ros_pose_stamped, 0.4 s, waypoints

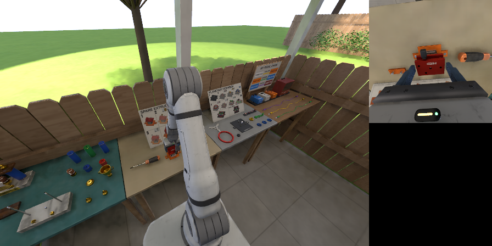R 516 -73 79, 19 0 -98, 1 100 0, 80. Base. Camera -1 110 768, 67 -36 -65, -47 -88 0
pose: {position: {x: 0.5158, y: -0.0726, z: 0.0789}, orientation: {x: 0.007, y: 0.995, z: 0.000, w: 0.097}}
gripper: {position: 0.0803}
base: {forward: 0.0000, left: 0.0000, turn_left: 0.000}

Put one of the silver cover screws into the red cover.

pose: {position: {x: 0.5309, y: -0.1020, z: 0.1101}, orientation: {x: -0.054, y: 0.996, z: -0.004, w: 0.077}}
gripper: {position: 0.0409}
base: {forward: -0.0002, left: 0.0000, turn_left: 0.000}
